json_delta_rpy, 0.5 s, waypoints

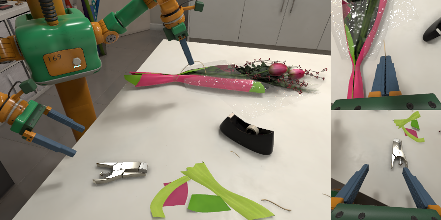R 488 -46 82, 34 68 -65, 90 -42 3, 79. L 381 369 157, 14 35 -93, 95 -30 3, 1. Camera 972 -24 505, -70 35 -62, 46 89 -2

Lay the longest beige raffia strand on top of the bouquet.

{"right": {"position": {"x": 0.0, "y": 0.2, "z": 0.0}, "rotation": {"roll": -0.1, "pitch": 0.0, "yaw": 0.0}}, "left": {"position": {"x": -1.5, "y": 184.1, "z": -12.8}, "rotation": {"roll": 10.1, "pitch": -1.9, "yaw": -6.6}, "grip": 0.04}}
